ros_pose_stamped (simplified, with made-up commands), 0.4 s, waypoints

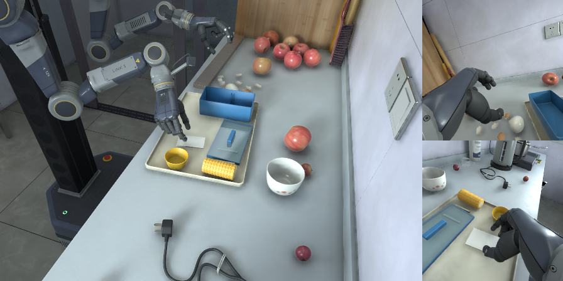R 495 -123 46, 42 6 -90, 15 -99 0, 24, tips 15 20 124, 15 74 125, 6 43 75, -10 40 67, -21 39 60. L 508 230 173, 64 -30 -71, -77 -27 -58, 54, tips 15 -13 124, 24 -81 125, 6 -81 125, -10 -40 66, -21 -39 59. Base. Camera 743 -773 624, -19 73 -66, 96 27 3
right_pose: {position: {x: 0.4954, y: -0.1234, z: 0.0457}, orientation: {x: -0.973, y: -0.073, z: -0.218, w: 0.017}}
right_gripper: {position: 0.0236}
right_thumb: {thumb_x: 0.0151, thumb_y: 0.0198, thumb_z: 0.1243}
right_index: {index_x: 0.0154, index_y: 0.0737, index_z: 0.1252}
right_middle: {middle_x: 0.0065, middle_y: 0.0432, middle_z: 0.0746}
right_ring: {ring_x: -0.0098, ring_y: 0.0401, ring_z: 0.0665}
right_little: {little_x: -0.0209, little_y: 0.0389, little_z: 0.0596}
left_pose: {position: {x: 0.5081, y: 0.2295, z: 0.1725}, orientation: {x: -0.707, y: 0.594, z: -0.371, w: 0.099}}
left_gripper: {position: 0.0536}
left_thumb: {thumb_x: 0.0149, thumb_y: -0.0125, thumb_z: 0.1242}
left_index: {index_x: 0.0236, index_y: -0.0809, index_z: 0.1253}
left_middle: {middle_x: 0.0060, middle_y: -0.0814, middle_z: 0.1251}
left_ring: {ring_x: -0.0098, ring_y: -0.0400, ring_z: 0.0657}
left_little: {little_x: -0.0215, little_y: -0.0393, little_z: 0.0593}
base: {forward: 0.0000, left: 0.0000, turn_left: 0.000}

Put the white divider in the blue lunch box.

right_pose: {position: {x: 0.4952, y: -0.1235, z: 0.0205}, orientation: {x: -0.973, y: -0.073, z: -0.217, w: 0.017}}
right_gripper: {position: 0.0233}
right_thumb: {thumb_x: 0.0148, thumb_y: 0.0196, thumb_z: 0.1243}
right_middle: {middle_x: 0.0065, middle_y: 0.0433, middle_z: 0.0747}
right_ring: {ring_x: -0.0098, ring_y: 0.0402, ring_z: 0.0661}
right_little: {little_x: -0.0214, little_y: 0.0389, little_z: 0.0595}
left_gripper: {position: 0.0539}
left_thumb: {thumb_x: 0.0150, thumb_y: -0.0131, thumb_z: 0.1241}
left_index: {index_x: 0.0236, index_y: -0.0808, index_z: 0.1254}
left_ring: {ring_x: -0.0098, ring_y: -0.0400, ring_z: 0.0650}
left_little: {little_x: -0.0210, little_y: -0.0392, little_z: 0.0586}
base: {forward: -0.0001, left: 0.0000, turn_left: 0.000}
